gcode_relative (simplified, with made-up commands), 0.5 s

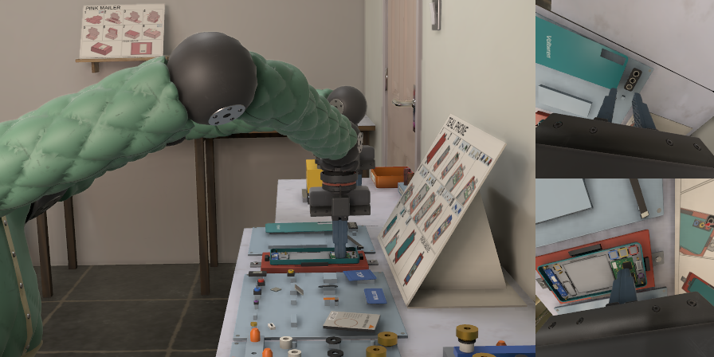R 654 367 850, 0 1 -100, 98 20 1, 0. L 638 604 890, 2 -4 -100, 92 38 0, 28. Camera 856 -1072 1269, -23 96 -19, 97 23 -3

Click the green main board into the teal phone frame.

T1 G91 G1 X1.3 Y-0.8 Z22.4 A-0.1 B0.4 C0.4 S20.0
T2 G91 G1 X2.0 Y1.3 Z-2.5 A-0.1 B0.1 C0.0 S28.3
